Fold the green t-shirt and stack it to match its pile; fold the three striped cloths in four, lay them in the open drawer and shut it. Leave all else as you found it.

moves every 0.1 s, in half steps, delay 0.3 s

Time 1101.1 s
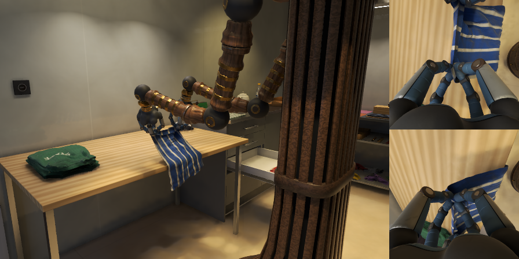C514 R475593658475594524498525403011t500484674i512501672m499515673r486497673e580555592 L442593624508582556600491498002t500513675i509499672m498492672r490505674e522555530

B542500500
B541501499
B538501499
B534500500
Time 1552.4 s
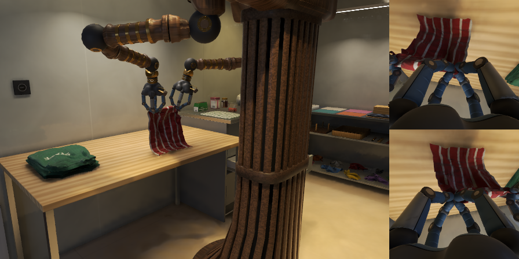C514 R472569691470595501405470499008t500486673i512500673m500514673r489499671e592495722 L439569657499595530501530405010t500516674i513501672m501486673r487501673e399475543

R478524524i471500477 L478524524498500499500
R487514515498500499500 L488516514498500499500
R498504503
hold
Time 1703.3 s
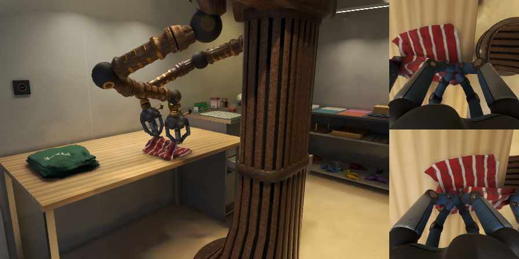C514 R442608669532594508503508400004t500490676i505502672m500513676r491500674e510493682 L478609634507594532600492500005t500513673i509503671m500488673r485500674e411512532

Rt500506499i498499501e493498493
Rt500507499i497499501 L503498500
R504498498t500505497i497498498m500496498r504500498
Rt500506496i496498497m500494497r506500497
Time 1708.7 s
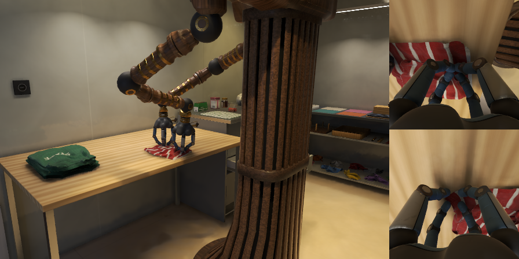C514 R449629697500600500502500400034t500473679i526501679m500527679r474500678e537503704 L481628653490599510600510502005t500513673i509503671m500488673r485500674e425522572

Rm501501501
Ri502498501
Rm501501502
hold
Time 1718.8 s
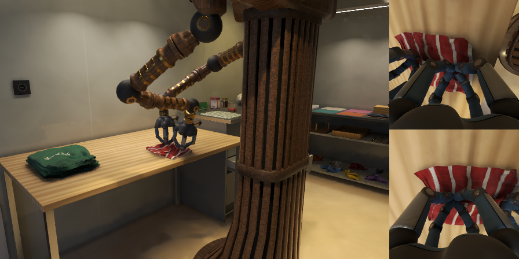C514 R455623678508600498501498400006t500486674i513499672m498512672r493499669e535498705 L481622651478593528597522505005t500513673i509503671m500488673r485500674e426531560

R485482504503500492500t500520486m502471478r524502481 L495482494500500490500
R484482506504500491500i469502477 L495482494501502488500
R485482504504500491500t500521485 L495484494501502488500
R485482504504500491500 L494484491501502488500e483482476
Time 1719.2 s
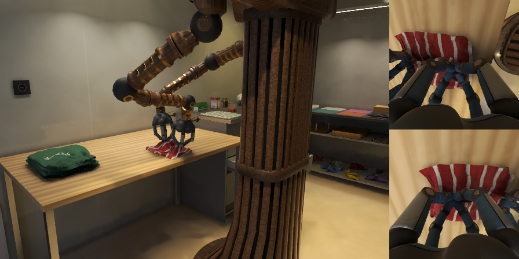C514 R453619679514599498501498400006t500486674i513498672m498511672r493498670e531495702 L480618650485595527599515503005t500513673i509503671m500488673r485500674e424529556

R485482504504500491500m502470477 L494484491503502490500e483482476
R484482506506498492500 L495484494503502490500
R485482504506498492500 L495484494501502488500
R485482504503500492500 L495482494501500488500
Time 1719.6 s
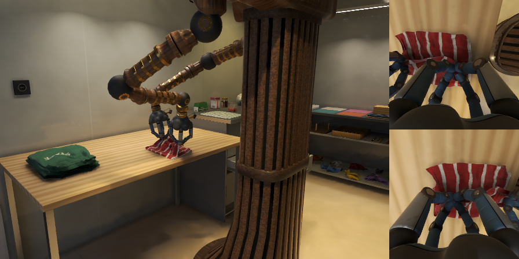C514 R449615680521598501501501400006t500486674i513498672m498511672r493498670e524494697 L479615649493596527600507502005t500513673i509503671m500488673r485500674e420526551

R487484505503500492500 L496484495501500488500
R495490504503500495500 L498490496
L501496498501502498500
hold
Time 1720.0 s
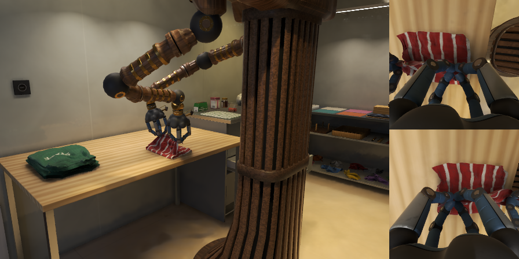C514 R445611681528596504502504400005t500486674i513498672m498511672r493498670e518494691 L477611648502596529600497501005t500513673i509503671m500488673r485500674e417523545

hold
hold
hold
hold
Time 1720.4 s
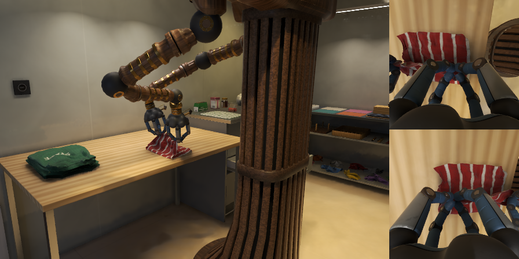C514 R444611682529596505502505400005t500486674i513498672m498511672r493498670e516494689 L477611647504595529600495500005t500513673i509503671m500488673r485500674e417522542

hold
R504500501
hold
hold
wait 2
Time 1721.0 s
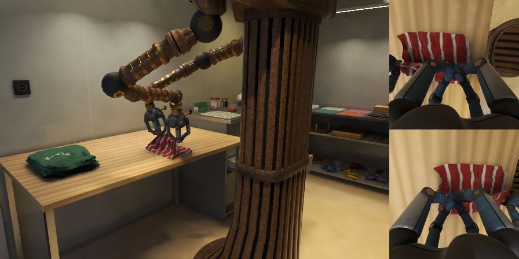C514 R444611682529596505502505400005t500486674i513498672m498511672r493498670e516494689 L477611647504595529600495500005t500513673i509503671m500488673r485500674e417522542

hold
R508506506499500504500 L507508505497500500500
R513514509498500506500 L512516511492500501500
R516518512497500508500e517506514 L514518512492500501500e507502542
R515518513499500509500 L514518512492500501500
R514516512499500509500 L512518511492500501500
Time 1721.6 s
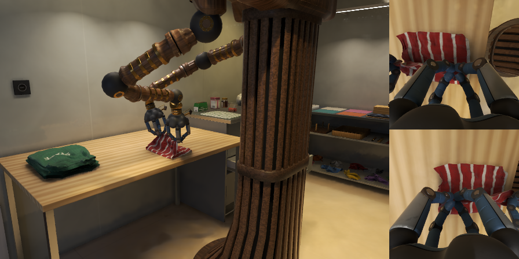C514 R445611682528596505502505400005t500486674i513498672m498511672r493498670e517494690 L477611647504596529600495500005t500513673i509503671m500488673r485500674e417523543

R514516508499500509500 L512518511493500503500
R515516510499500509500 L510518510493500503500
R515516510499500509500 L512518511492500501500
R515518510497500510500 L509516511490500500500
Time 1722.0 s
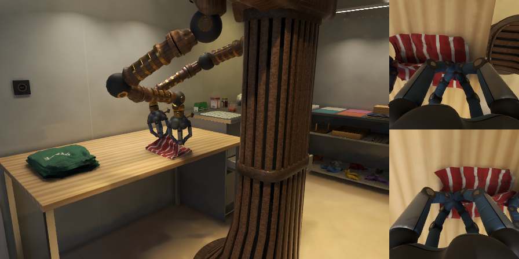C514 R447616685522597504502503400005t500486674i513498672m498511672r493498670e522495695 L479616650503598522600496501005t500513673i509503671m500488673r485500674e419524552

R513518509499500512500 L509518511489500502500
R511516508501500513500 L510518510487500501500e514500542
R511516508500500514500 L510516510488500499500e514498542
R511518508500500514500 L507516510488500499500
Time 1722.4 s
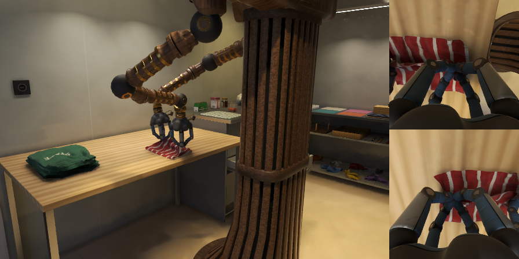C514 R450620687516599503502502400005t500486674i513498672m498511672r493498670e528497699 L481620652502599515600497501005t500513673i509503671m500488673r485500674e422525559

R511518508499500512500e521506512 L509518509487500501500
R511518505497500510500e520512509 L510520507490500503500
R508518503494500508500e518520506 L507520505494500505500
R504512501e508518499 L503512502
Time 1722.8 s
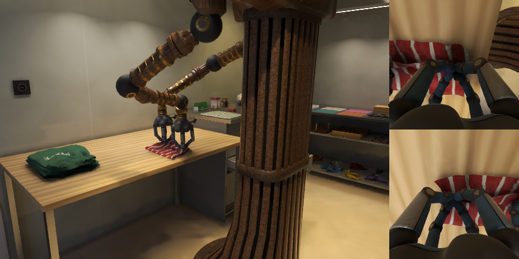C514 R451625690506600503502503400005t500486674i513498672m498511672r493498670e534498704 L483625655503600505600497501005t500513673i509503671m500488673r485500674e425525568

R502502501
hold
hold
hold
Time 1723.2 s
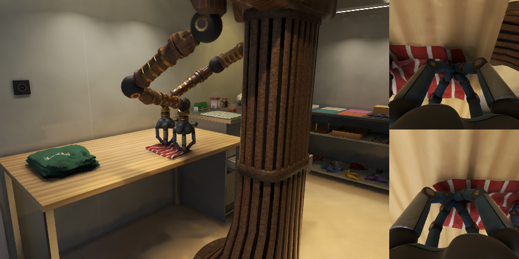C514 R453629691500600500502500400005t500486674i513498672m498511672r493498670e538500706 L484629656500600500600500501005t500513673i509503671m500488673r485500674e428527574

hold
R503502500 L501504498
R501506498 L501506498
R501504498 L501504498
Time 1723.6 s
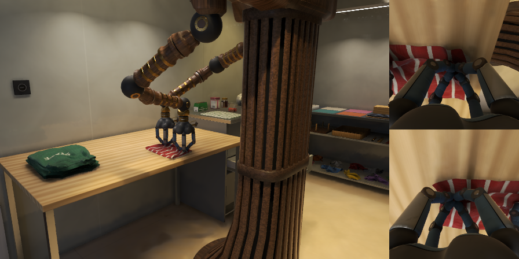C514 R453629691500600500502500400005t500486674i513498672m498511672r493498670e538500706 L484629656500600500600500501005t500513673i509503671m500488673r485500674e428526574

hold
hold
R501504498 L501506498
L501510498
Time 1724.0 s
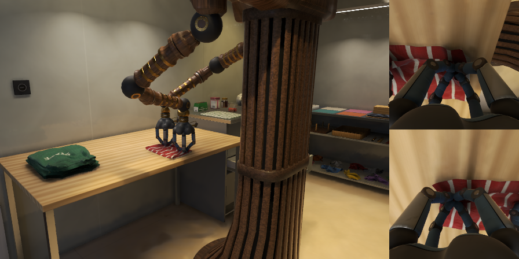C514 R453629691500600500502500400005t500486674i513498672m498511672r493498670e538500706 L484630656500600500600500501005t500513673i509503671m500488673r485500674e429527573

R503504500
hold
hold
Rt500519487i472502480m502473480r521502484 Lt500486490i478497484m500525482r529500480
Rt500508495i485502492m502487492r508502495 Lt500491495i484497491m500518489r522500487
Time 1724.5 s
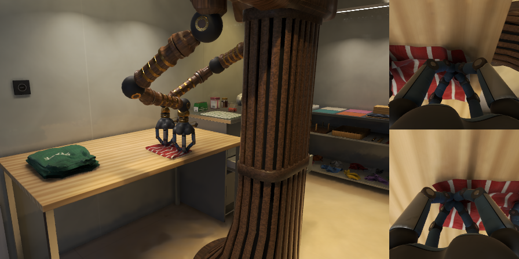C514 R453629691500600500502500400005t500486674i513498672m498511672r493498670e538501706 L484630656500600500600500501005t500513673i509503671m500488673r485500674e429527574

Rt500494503i505502504m502507504r489502506 L504508498t500492496i487497493m500515491r519500489
R503504502t500489505i512502507m502514507r482502509 L507508497t500499500i498497499m500505497r508500496
R504504505t500486505i516502506m502518506r478502509 L507508497t500510504i512497505m500490504r493500503
R501500506r481501507 L508506496t500513504i517497506m500486505r488500504
R502500504t500490502i510500502m501512503r483500505 L510504497t500514505i519496507m499483506r485500505
R504502505t500492502m501508502r485500504 L510502497t500514504i518498505m499483505r484500504
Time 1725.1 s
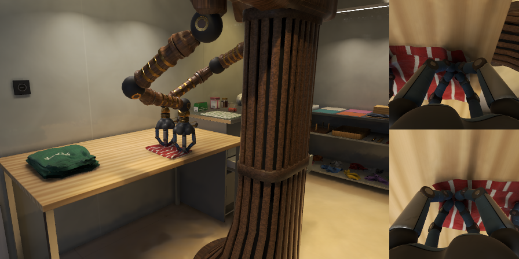C514 R453630691500600500502500400019t500480677i519500677m499519676r483500675e538501706 L484630656500600500600500501008t500515674i511503673m500487674r485500675e429527574

R503502507t500491502i507500501m501509502r484500504 L510504497t500515504i518498505m499483504r484500504
R503502507t500494501r485499504 L510506497t500512502i517499504m500485503r486500502
R501504506t500493500i507499500m501509501r484498503 L511508498t500513503i516500504m500485503r487500503
R501504506i504499500 L511508498i514500503r488501502
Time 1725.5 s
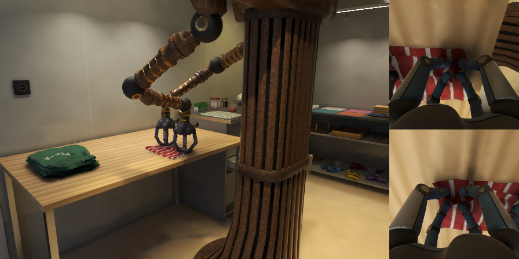C514 R453629692500600500502500400038t500471679i529500679m500529679r473501678e539501706 L485630656500600500600500501031t500526678i524499677m500475677r475500678e429528574

R502502504t500494500m500507500r485497502 L511508498t500512502i515501503m500488502r488502502
R502502504i501500500 L511508498t500506501i513503503
R501502506t500496500i502500500m500507500r487496502 L511508498t500508501i514503503m500490502r492501501
R501502506t500501500 L511508498i513504503m500491502r494501501
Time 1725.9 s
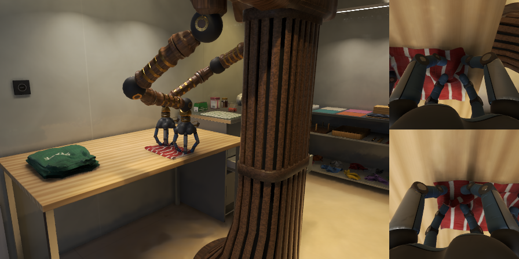C514 R453629694500600500502500400053t500464679i536500679m500536679r464502679e539501706 L487629656500600500600500501055t500537680i535497678m500463679r463499679e430528574

R504502505t500500499i504500500m501506500r489496502 L512506496t500509501i515504503m499490501r493501501
R504502505m501502500r492497502 L511506495i514505502
R503502507t500497500i505500500m500502500r491497502 L511506495t500510501i515505502m497489501r492501501
R503502507i503500500m500498500r493497502 L512506496e505498511
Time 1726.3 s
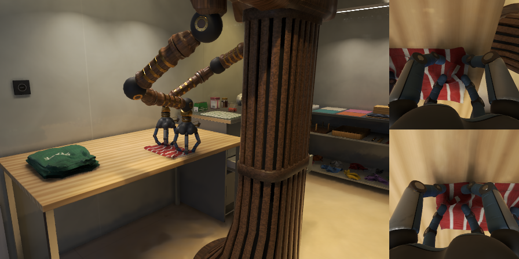C514 R453629695500600500502500400062t500461679i537500679m500543679r456501679e540501707 L488629656500600501600500502060t500540679i540498678m502459679r459500679e431528575

R502500504r495497501 Lt500501500i499501500m498501500r501499500e505498511
Rr497497501 Lt500489497i486501496m499514496r513500496
R502502501r499497501 L505506496t500478492i470501489m500530489r527500489
Rm500499500r500498501 Lt500471487i459500480m500540480r538500480
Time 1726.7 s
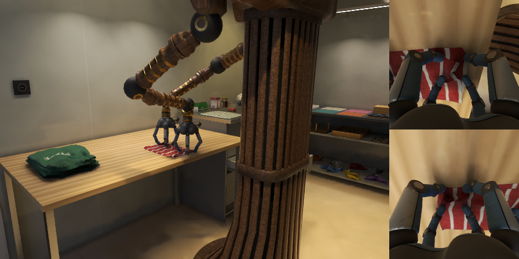C514 R453629696499600500502500400066t500458679i541500679m500544679r452500679e540501707 L490629656500600501600500501074t500547679i548500679m501453679r456500679e431528576

Rr501498501 Lt500480491i472500486m500527486r527500486
Rr502499501 Lt500494499i492500498m500507498r508500498
Rr503499500 Lt500505506i507499508m500493508r493500508
Rr503499500 Lt500509507i512499509m500488509r488500509
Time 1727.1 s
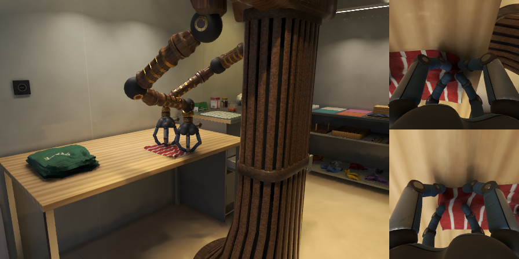C514 R453629697499600500502500400065t500458679i542500679m500542679r452499680e540501707 L490630656500600500600500501016t500521669i515500666m500485666r486500665e431528576

Rr504499500 Lt500516508i521499511m500479511r477500512
Lt500518505i522500507m500478507r476500508
Rr503500500 Lt500516504m500483505r481500505
R504502498r503501499 Lt500513502i514500502m500487502r484500503
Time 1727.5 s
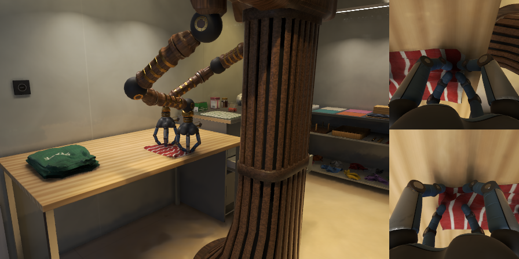C514 R452629697499600500502500400064t500458679i542500679m500542679r455499680e540501707 L490630656500600500600500501026t500525674i522500673m500479673r480500672e431528576

Lt500509502i511500502m501490502r487500503
Lt500507501i510500502m501491502r488500502
Rr501501500 Lt500505501m501492502r489500503
Lt500503501r490500503
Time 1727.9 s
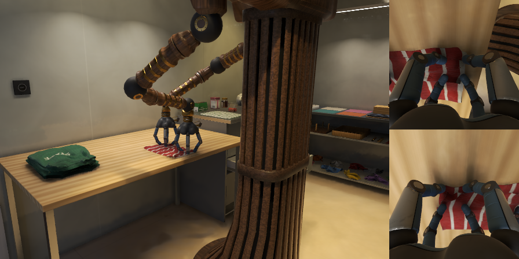C514 R453629697499600500502500400064t500458679i542500679m500542679r458498679e540501707 L490629656500600500600500501058t500540678i538500678m499463678r464500677e431528576

Lt500497500i506500502r491501503
R501498498r500501500 L500502497t500495500m501494502
R503484500 L500492497t500496499
R503472500r500501500e498482506 L500482497i504500502r494501502
R501464498 L501474498i499500501m500501500r502500500
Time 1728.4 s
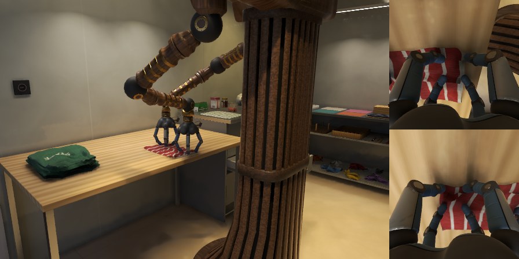C514 R453629697500600500502500400064t500458679i542500679m500542679r459499679e540501707 L490629656500600500600500501069t500546680i543500678m500458678r458499678e431528576

R501464498r499500500 L501470498i496500499m500505499r506500498
R502464497 L501470498i495500499r507499498
R504466501500502500500t500498500i502500500m500502500r497500500 L500472500t500503500i499500499m500501499r502499499
R510466510496512502500 L494478501e494484505
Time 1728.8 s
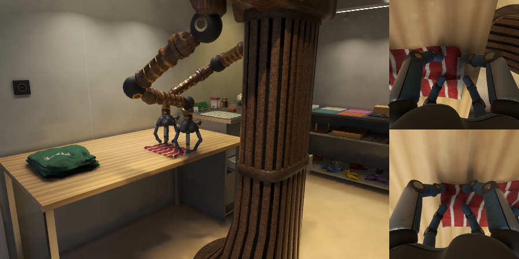C514 R453624697500600500502500400064t500458679i542500679m500542679r459500679e540497709 L490626656500600500600500501070t500542679i547500680m500453680r451501681e430527576

R516468516493522503500t500497500i503500500m500503500r497500500 L489484502t500503500i503500499m500497500r497500500
R518468520493526503500t500497500i503500500m500503500r497500500 L487486501t500504500i504500500m500495500r496500500
R519468521493526503500i503500500m500503500r497500500e531486519 L487488501t500503500m500497500
R519466518492526504500t500497500i504500500m500504500r496500500 L487486501t500506500i506500500m500494500r494500500
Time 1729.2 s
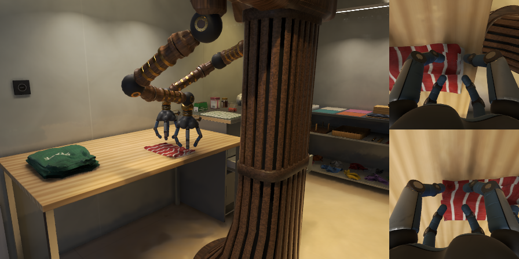C514 R454617698499600499498499400067t500457679i543500679m500543679r457500679e544493712 L489620656500600500600500501068t500544679i544500679m500456679r456500679e428524576

R519466518492526504500 L488486499t500503500i503500500m500497500r497500500
R519468518493526503500t500496500i504500500m500504500r496500500 L488486499t500506500i507500500m500493500r493500500
R519468518493526503500 L487486501t500502500i503500500m500497500r497500500
R519468518493526503500t500496500i504500500m500504500r496500500 L484486501t500507500i508500500m500493500r492500500
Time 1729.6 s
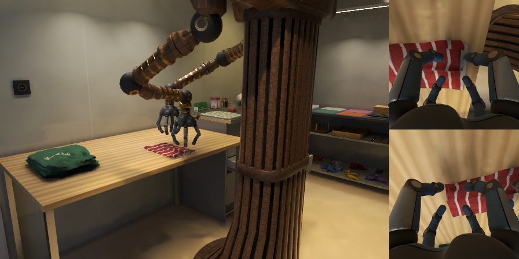C514 R458610702496600494477493403073t500453679i546500679m500546679r454500679e552489717 L486617657500600500600500501077t500549679i548500679m500452679r452500679e426522575

R519468518493526503500e532488513 L486486500t500502500i503500500m500497500r497500500
R519468518493526503500t500496500i505500500m500504500r496500500e531490512 L487486501t500507500i507500500m500493500r493500500
R517470517493522503500r497500500e532492510 L490488500t500506500i505500500m500494500r495500500
R510482510496512502500 L494492498t500505500i505500500
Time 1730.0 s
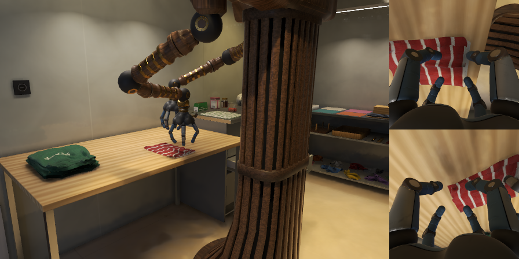C514 R461603707492599490458488410081t500449679i550500679m500550679r450500679e561487722 L483614657500600500600500501088t500554679i554500679m500446679r446500679e425521574

hold
hold
R499498494500500500500
hold
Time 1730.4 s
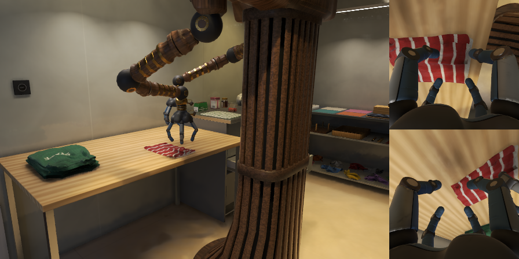C514 R465597711488598488445483418089t500446679i555500679m500554679r446500679e568483724 L481612658500600500600500501102t500561679i560500679m500439679r440500679e424519573

R504496498500502500500t500501500i498500500m500498500r501500500 L498502499
R513492502498512499500t500504499i493500499m500494499r506500499 L491508506
R521488505494522498500t500503500i497500500m500497500r503500500 L484514513
R524486507493526500500t500505499i493500498m500493498r507500498 L480516515e504496512
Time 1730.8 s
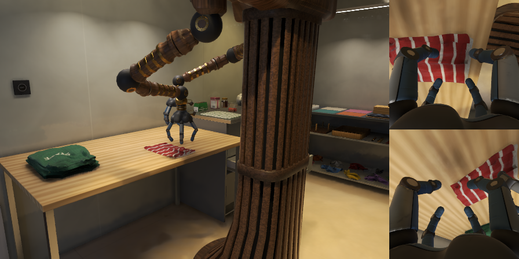C514 R464597710488598487445483418089t500445679i555500679m500554679r446500679e568484724 L481612658500600500600500501103t500561679i561500679m500438679r439500679e424519573

R524486507494526498500t500511497i485500496m500485496r515500496 L478516514
R525484506494526498500t500501500i498500500m500499500r501500500 L478516514
R524484505494526498500t500506499i492500498m500492498r508500499e525492506 L479516512
R523484506494526498500t500498502i505500502m500505502r495500502e524494505 L479516512
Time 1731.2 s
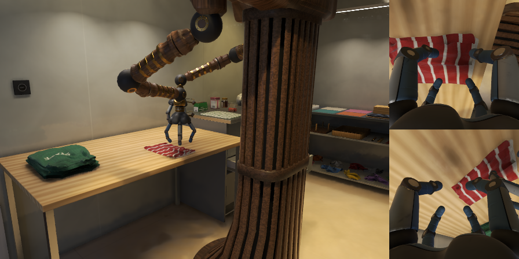C514 R468595712487598486434480428081t500449679i551500679m500550679r450500678e573483726 L477615660500600500600500501103t500561679i561500679m500438679r439500679e424519574

R523484506494526498500t500503499i495500499m500495499r505500499e522500503 L478516514
R525486506494526498500t500510497i485500496m500485496r515500496e527496504 L480516515
R527486504494526498500t500500501i501500501m500501501r499500501e527494504 L482516512
R531486498492526497500t500504500i496500499m500496499r504500499e525498503 L489514505
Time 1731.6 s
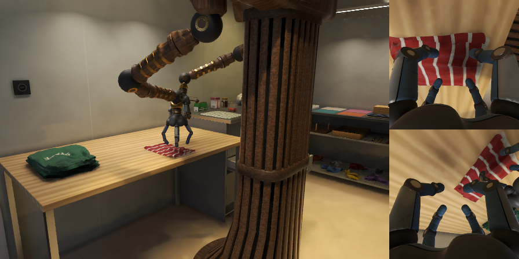C514 R473592713485598484422479442068t500455677i543500677m500542677r457500677e580481727 L473618663500600500600500501103t500561679i561500679m500438679r439500679e425520576

R534486487493526495500t500496503i508500504m500508504r492500504e525494503 L497512500
R536486484496526495500t500499501i504500502r496500502e525490503 L501512498
R536488484496526495500e528492502 L501512496
R535488485493526495500t500501500i501500500m500501500r499500500e523492502 L501512496
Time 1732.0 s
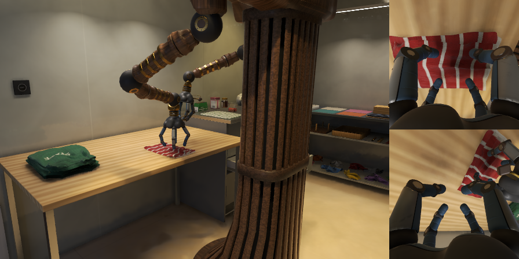C514 R479589715483597483411478460058t500459677i537500676m500537676r463500676e588479729 L469622667500600500600500501103t500561679i561500679m500438679r439500679e426521577

R535488485493526495500t500499500m500499500 L500514497
R536486487495526494500t500503499i495500499m500494498r505500499 L500514497
R533488489496524495500t500501500i499500500m500499500r501500500 L500512497
R519492491497514498500t500504499i495500498m500495498r505500498
